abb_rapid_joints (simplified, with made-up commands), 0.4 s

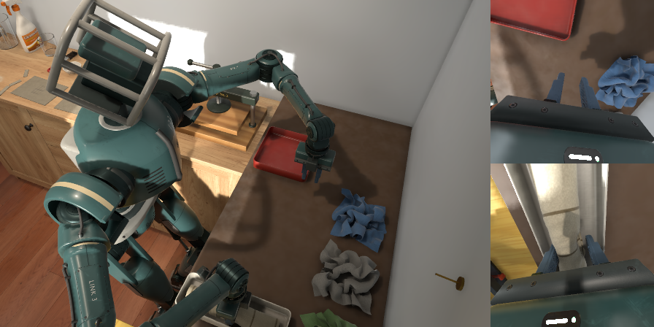R joints 84 53 -102 117 -101 77 -116, 386 -209 25, -1 0 -100, -2 100 0, 50. L joints 93 48 -97 97 91 -86 -44, 487 236 111, 1 1 -100, 100 -5 1, 30. Torso joints 397. Base. Camera 529 -540 1017, -21 63 -75, 95 33 1
T_ROB_R: MoveAbsJ [83.7,53.3,-101.9,117.1,-101.0,76.8,-115.9], v10, fine, tool0;
T_ROB_R: g_MoveTo 50.5;
T_ROB_L: MoveAbsJ [93.3,47.7,-96.8,96.5,91.1,-85.6,-44.2], v10, fine, tool0;
T_ROB_L: g_MoveTo 30.0;
Set_torso [396.8];
Set_base [0.0,0.0,0.0];

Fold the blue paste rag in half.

T_ROB_R: MoveAbsJ [85.8,54.0,-100.3,118.3,-98.4,79.3,-116.0], v60, fine, tool0;
Set_base [-0.2,0.0,0.0];
